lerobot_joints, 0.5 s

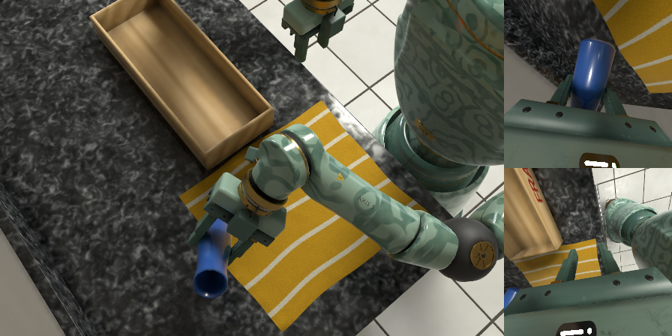R joints 129 49 -79 127 -105 129 -54, 367 -185 154, 0 0 -100, -100 -1 0, 40. L joints 98 2 -63 70 72 -110 -52, 706 -3 114, 68 -1 -73, -44 80 -41, 52. Torso joints 214. Base. Camera 768 187 873, -23 -32 -92, -81 59 0
{"right_j1.pos": 129.2, "right_j2.pos": 48.6, "right_j3.pos": -78.6, "right_j4.pos": 126.6, "right_j5.pos": -104.7, "right_j6.pos": 129.4, "right_j7.pos": -53.8, "right_grip.pos": 36, "left_j1.pos": 98.3, "left_j2.pos": 1.8, "left_j3.pos": -62.9, "left_j4.pos": 69.8, "left_j5.pos": 72.3, "left_j6.pos": -109.6, "left_j7.pos": -52.4, "left_grip.pos": 48, "t1.pos": 214.0, "forward.pos": 0.0, "left.pos": 0.0, "turn_left.pos": 0.0}

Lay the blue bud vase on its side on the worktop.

{"right_j1.pos": 129.2, "right_j2.pos": 48.6, "right_j3.pos": -78.5, "right_j4.pos": 126.7, "right_j5.pos": -104.7, "right_j6.pos": 129.4, "right_j7.pos": -53.7, "right_grip.pos": 36, "left_j1.pos": 99.7, "left_j2.pos": 2.6, "left_j3.pos": -60.4, "left_j4.pos": 75.6, "left_j5.pos": 112.7, "left_j6.pos": -136.0, "left_j7.pos": 1.0, "left_grip.pos": 38, "t1.pos": 214.1, "forward.pos": 0.1, "left.pos": 0.0, "turn_left.pos": 0.0}
